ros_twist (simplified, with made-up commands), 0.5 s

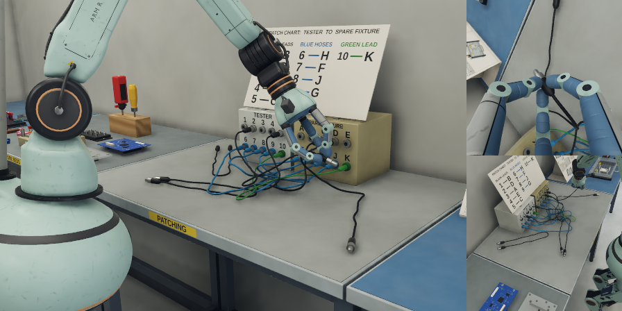R 376 -332 138, 12 -55 -83, -3 83 -56, 9, tips 0 -12 146, 12 5 145, -13 4 145. Base. Camera -468 -923 415, 68 69 -26, 70 -71 -4

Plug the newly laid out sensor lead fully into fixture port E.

twist: {linear: {x: 0.069, y: 0.048, z: 0.009}, angular: {x: 0.05, y: -0.18, z: 0.99}}
gripper: {position: 0.000}
thumb: {thumb_x: 0.000, thumb_y: 0.000, thumb_z: 0.000}
index: {index_x: 0.000, index_y: 0.000, index_z: 0.000}
middle: {middle_x: 0.000, middle_y: 0.000, middle_z: 0.000}
cmd_vel: {linear: {x: 0.000, y: 0.000}, angular: {z: 0.000}}
